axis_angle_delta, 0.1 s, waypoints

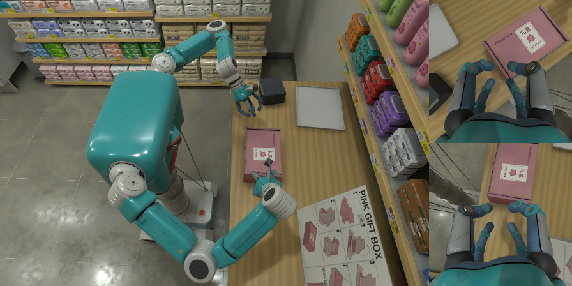R 474 -172 1052, -12 64 -76, 78 -41 -47, 40, tips 0 -27 123, 27 0 123, 0 27 123, -27 0 123. L 439 150 1035, 54 -36 -76, 4 -89 46, 34, tips 0 24 123, 23 0 123, 0 -24 124, -23 0 123. Base. Camera 381 -563 1891, -9 54 -84, 99 9 -5

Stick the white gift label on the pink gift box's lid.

right position: 0.2 -0.5 0.0; rotation: -0.44 -0.50 -0.75 0.4; gripper: 4.0; thumb: 0.0 0.0 0.0; index: 0.0 0.0 0.0; middle: 0.0 0.0 0.0; ring: -0.1 0.0 0.0
left position: 0.0 0.0 0.0; rotation: -0.94 0.18 -0.28 0.4; gripper: 3.5; thumb: 0.0 0.2 0.0; index: 0.0 0.0 0.0; middle: 0.0 0.1 0.0; ring: -0.1 0.0 0.0
base: 0.0 0.0 0.0
